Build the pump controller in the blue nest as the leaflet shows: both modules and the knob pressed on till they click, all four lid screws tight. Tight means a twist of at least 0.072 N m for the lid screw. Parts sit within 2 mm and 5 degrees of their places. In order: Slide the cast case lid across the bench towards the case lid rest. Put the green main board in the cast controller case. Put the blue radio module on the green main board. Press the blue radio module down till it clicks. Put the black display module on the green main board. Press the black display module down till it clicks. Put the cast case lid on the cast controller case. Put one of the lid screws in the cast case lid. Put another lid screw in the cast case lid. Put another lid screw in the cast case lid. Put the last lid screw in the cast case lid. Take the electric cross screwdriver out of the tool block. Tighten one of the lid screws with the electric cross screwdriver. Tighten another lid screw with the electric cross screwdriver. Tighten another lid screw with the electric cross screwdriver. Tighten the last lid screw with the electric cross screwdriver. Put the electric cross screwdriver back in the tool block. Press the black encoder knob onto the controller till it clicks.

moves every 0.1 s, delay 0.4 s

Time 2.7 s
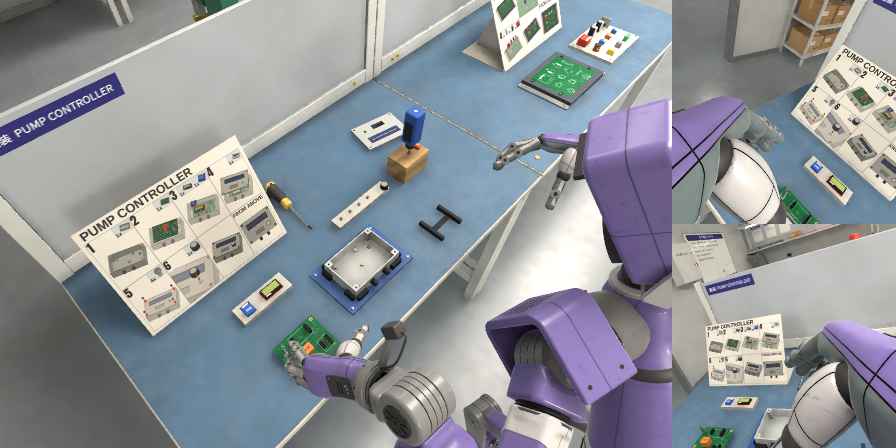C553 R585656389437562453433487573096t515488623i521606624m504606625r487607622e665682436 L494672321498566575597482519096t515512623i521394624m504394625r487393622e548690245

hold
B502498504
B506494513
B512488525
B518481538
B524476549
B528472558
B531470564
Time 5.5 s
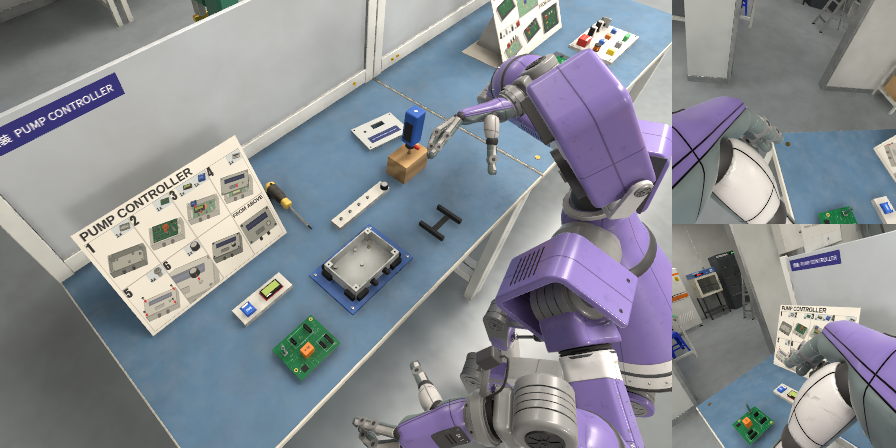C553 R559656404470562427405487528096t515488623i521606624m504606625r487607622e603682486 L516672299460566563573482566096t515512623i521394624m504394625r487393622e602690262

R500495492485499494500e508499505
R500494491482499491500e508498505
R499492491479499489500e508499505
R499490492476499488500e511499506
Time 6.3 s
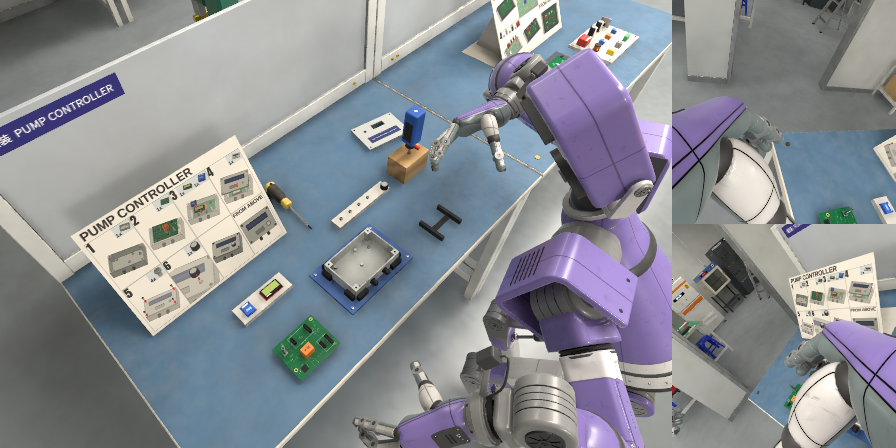C553 R559650397482529406405520524096t515488623i521606624m504606625r487607622e609681490 L516672299460566563573482566096t515512623i521394624m504394625r487393622e602690262

R489480514460501473500e518502508
R485481528456503467500e523503509
R481486543455505461500e528506510
R480493555456505457500e529507508
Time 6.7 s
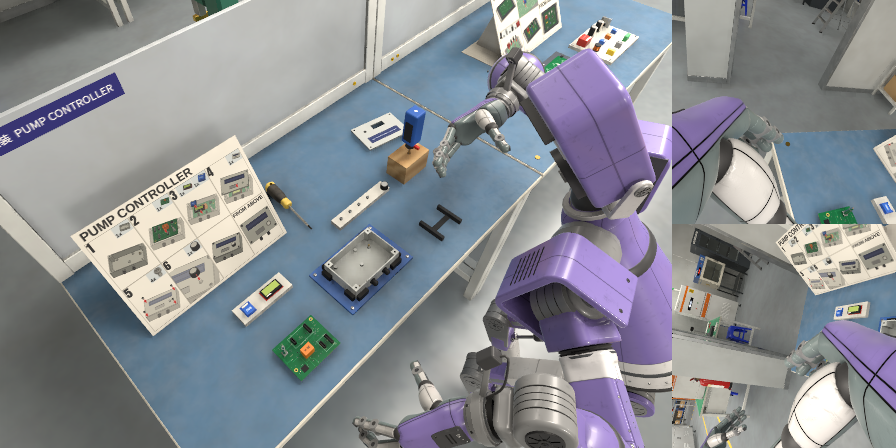C553 R557641396485486402416554505096t515488623i521606624m504606625r487607622e615680493 L516672299460566563573482566096t515512623i521394624m504394625r487393622e602690262

R484498560458503458500e530509507
R490501560460501460500
R495502561459499461500
R501500561457498463500
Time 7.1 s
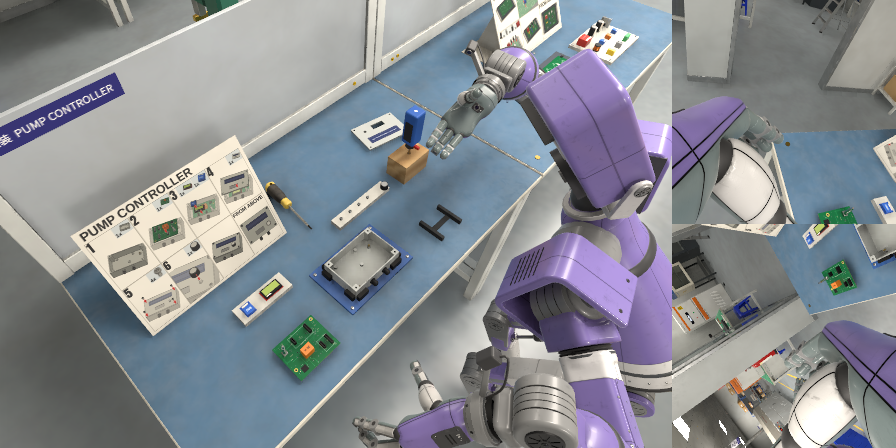C553 R548633415457444430457582461096t515488623i521606624m504606625r487607622e626682497 L516672299460566563573482566096t515512623i521394624m504394625r487393622e602690262

R507497562455497465500e531504502
R513494563454495468500e532503501
R518490562453494473500e532502500
R520486565450496478500e533500499
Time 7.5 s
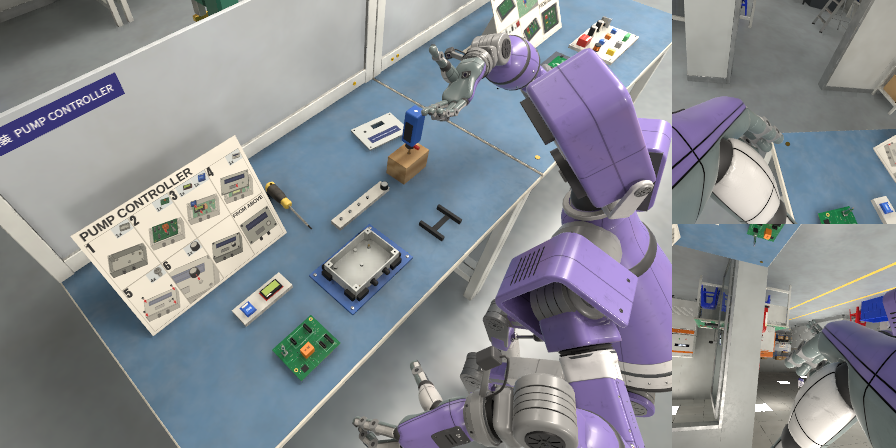C553 R544634443422447465501554416096t515488623i521606624m504606625r487607622e639687499 L516672299460566563573482566096t515512623i521394624m504394625r487393622e602690262

R517484569448503483500e534499497
R510490567452511488500e533500495
R502499558460518491500e526498495
R499503553466521492500e520497496
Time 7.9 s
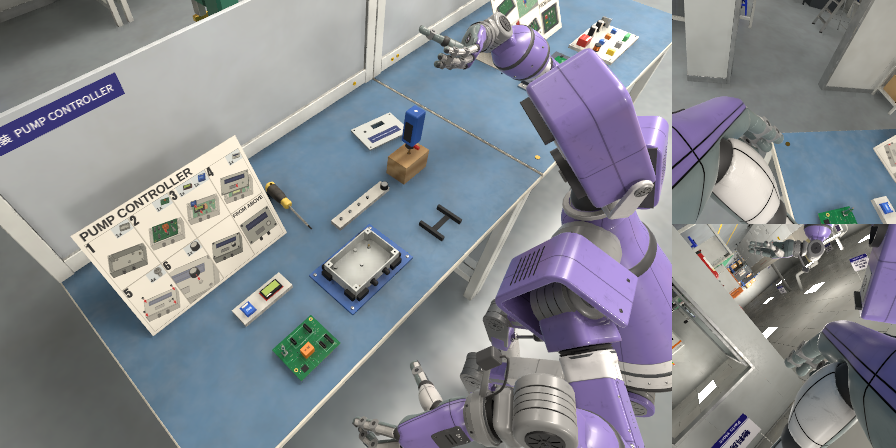C553 R550631472405470490517480403096t515488623i521606624m504606625r488607622e653687499 L516672299460566563573482566096t515512623i521394624m504394625r487393622e602690262

R502499545473521494500
R506492542475521496500
R509487538477519497500e497503500
R511487531479516496500e490503502
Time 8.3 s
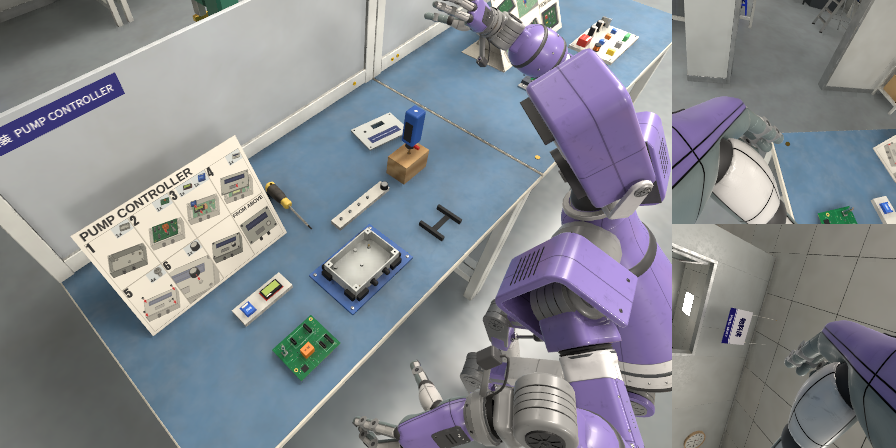C553 R553630500404490525490425434096t515488623i521606624m504606625r488607622e666686497 L516672299460566563573482566096t515512623i521394624m504394625r487393622e602690262

R512491524481513494500e490502502
R512496516482509492500e489503502
R511502509483506491500e489503502
R508512504481502488500e489502502
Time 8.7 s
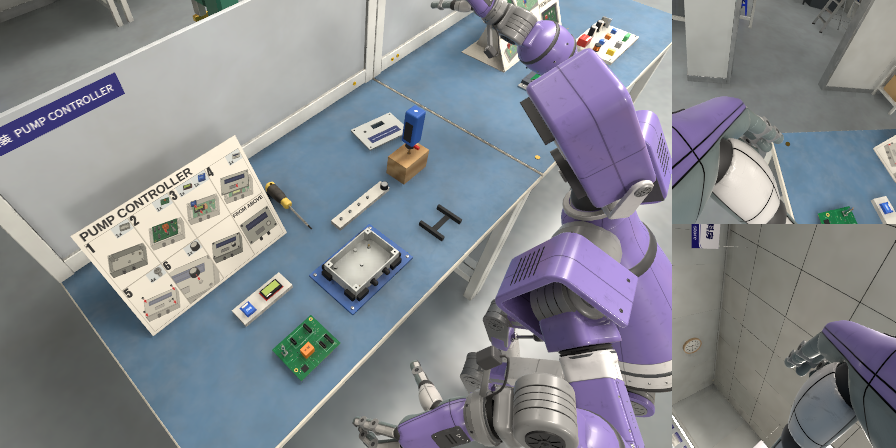C553 R557626518414511550471409471096t515488623i521606624m504606625r487607622e666686497 L516672299460566563573482566096t515512623i521394624m504394625r487393622e602690262

R506520499478498486500e491500502
R504530496473495485500e497499501
R502540494467494485500e499495501
R503544493463495485500e504495500
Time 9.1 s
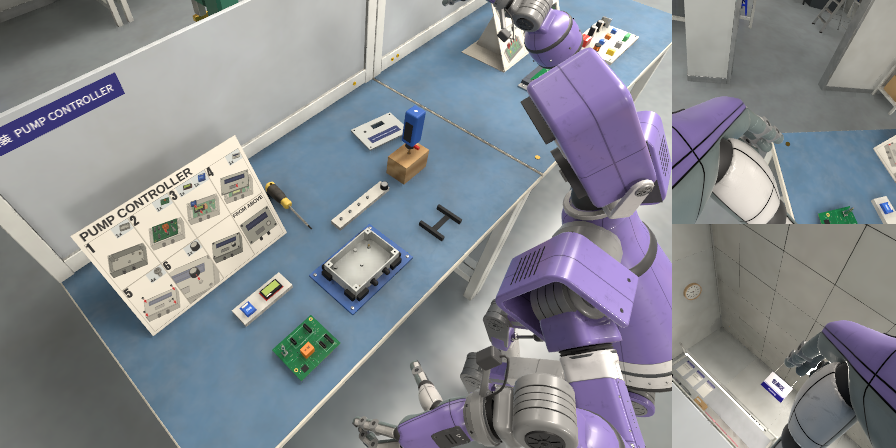C553 R562629523422538550456410500096t515488623i521606624m504606625r488607622e661686498 L516672299460566563573482566096t515512623i521394624m504394625r487393622e602690262

R505542492463497486500e504494500
R507538491464499487500e506495499
R508534491467500488500e506496499
R509529492470501488500e506496499
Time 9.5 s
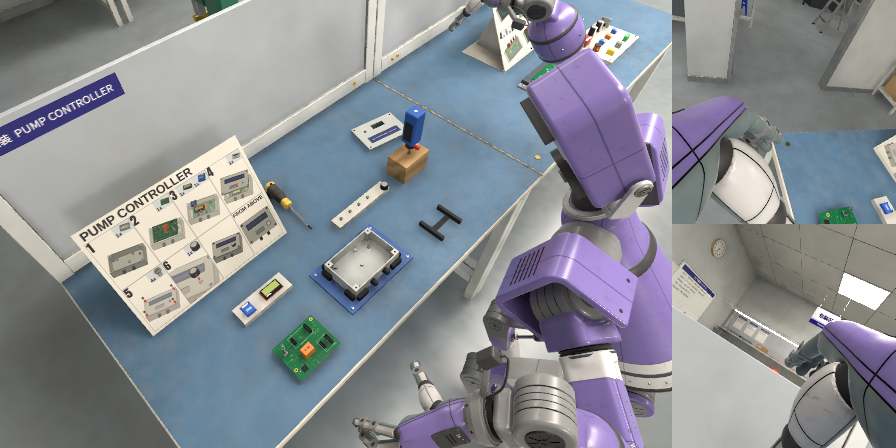C553 R563646520432571518437431534096t515488623i521606624m504606625r488607622e661685498 L516672299460566563573482566096t515512623i521394624m504394625r487393622e602690262

R509524492473502489500e503496500
R509517493478502491500e502497500
R508514494483502493500e502497500
R507510495487502494500e504499499
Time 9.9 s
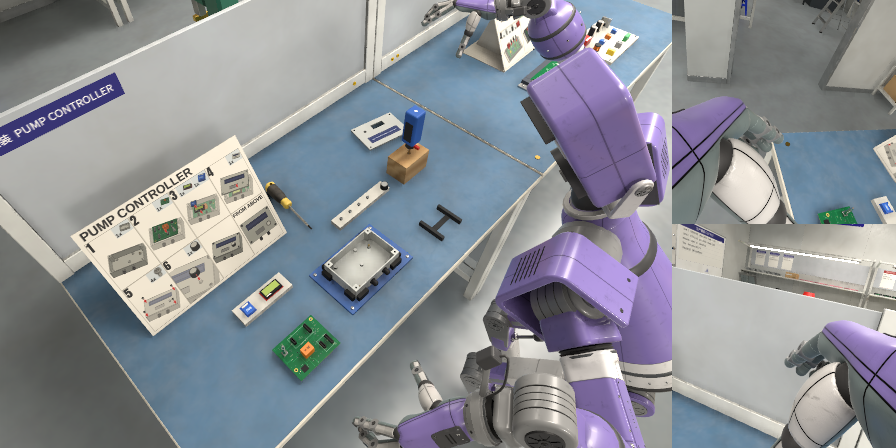C553 R567662514446581478427468560096t515488623i521606624m504606625r488607622e664683498 L516672299460566563573482566096t515512623i521394624m504394625r487393622e602690262

R505507496490501496500e501498500
R503503498494500497500e500499500
R501501499
hold
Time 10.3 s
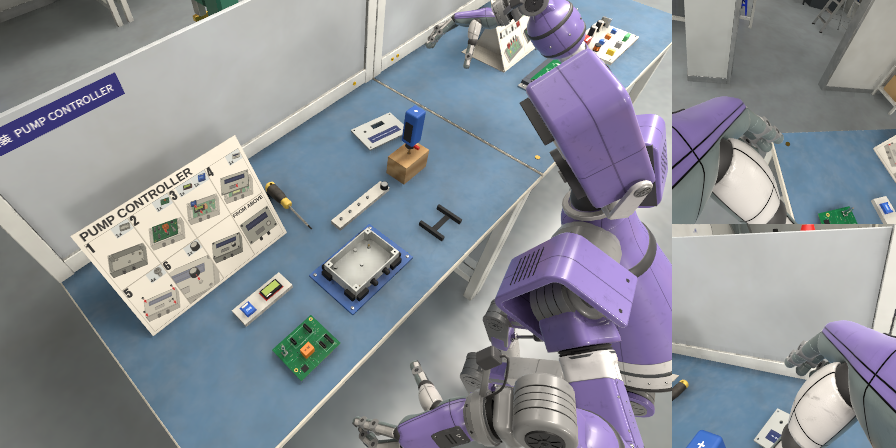C553 R571668511454578457427494568096t515488623i521606624m504606625r488607622e665682498 L516672299460566563573482566096t515512623i521394624m504394625r487393622e602690262

R500501500500500500500
hold
hold
Rt500498500i500503499m500501500
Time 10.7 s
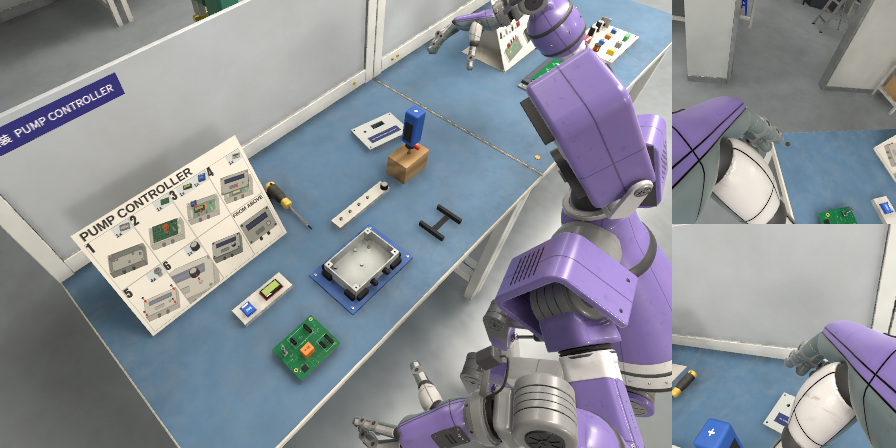C553 R572669510456577453427500568096t515488623i521606624m504606625r488607622e665682498 L516672299460566563573482566096t515512623i521394624m504394625r487393622e602690262

Rt500492496i500510495m500506497r500503499
Rt499484491i500516490m500514491r500510494
Rt501480487i500520486m500518487r500516489
Rt501484488i500515488m500517487r500517488
Rt500491492i500509491m500511491r500511492
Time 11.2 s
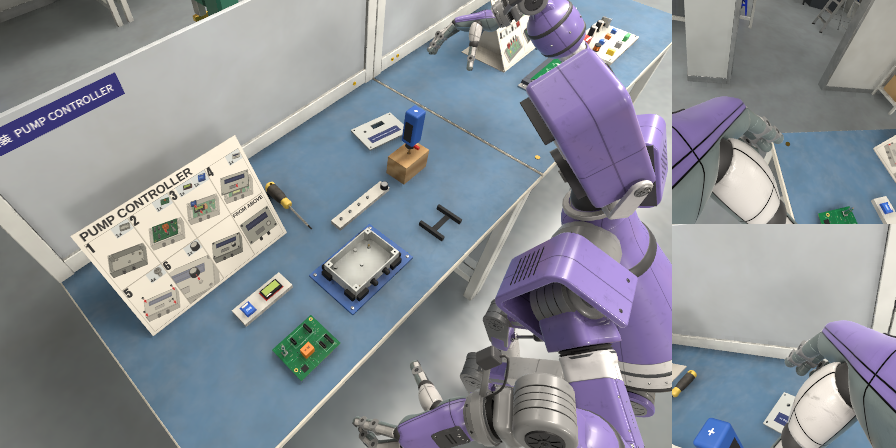C553 R572669510456577453427500568096t515485622i521609623m504608625r487607621e665682498 L516672299460566563573482566096t515512623i521394624m504394625r487393622e602690262

Rr500509493
Rt497499498
Rt500501500i500499501m500499501r500498501
R498503502501501499500t501506505i500493506m500493506r500494505
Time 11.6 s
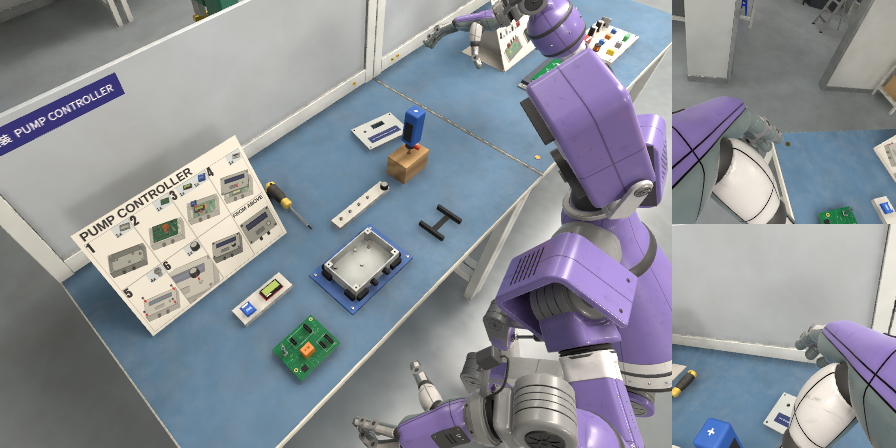C553 R572669510456577453427500568096t515465608i521629609m504628610r487626609e665682498 L516672299460566563573482566096t515512623i521394624m504394625r487393622e602690262

R496508504502501498500t501510508i500491507m500492507r500495504
R492514506503502496500t501510507i500495503m500497501r500497503
R489521510505503494500t500499499i500499501m500498501r500497502
R486527513507504493500t500499500i500497503m500496504r500495504
